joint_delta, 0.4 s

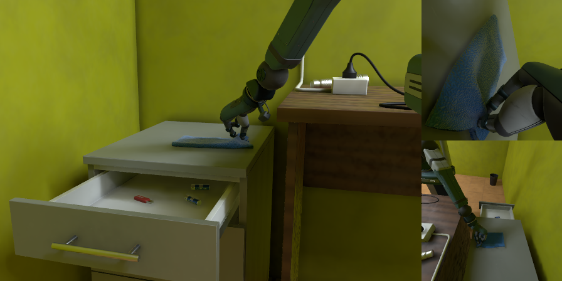R joints -49 67 74 -10 -48, 556 539 135, 56 -5 -83, 9 100 0, 0, tips 14 37 125, 17 55 126, 7 43 65. Torso joints 476. Camera -507 321 361, 94 26 -22, 27 -96 0

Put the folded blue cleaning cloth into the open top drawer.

R477421531546486500t502514496i502485494m500501498
